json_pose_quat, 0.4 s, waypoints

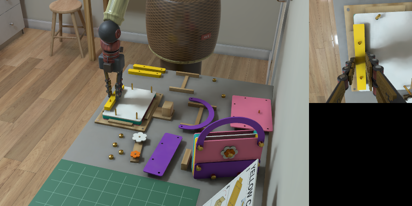R 344 -600 67, -1 1 -100, 76 65 0, 23. Base. Camera 1582 -1210 973, -69 45 -57, 55 84 0
{"arm": {"position": [0.344, -0.600, 0.067], "rotation": [0.007, -0.421, -0.907, -0.005], "gripper": 0.023}, "base": [0.000, 0.000, 0.000]}

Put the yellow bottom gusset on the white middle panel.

{"arm": {"position": [0.344, -0.600, 0.060], "rotation": [0.006, -0.421, -0.907, -0.004], "gripper": 0.022}}
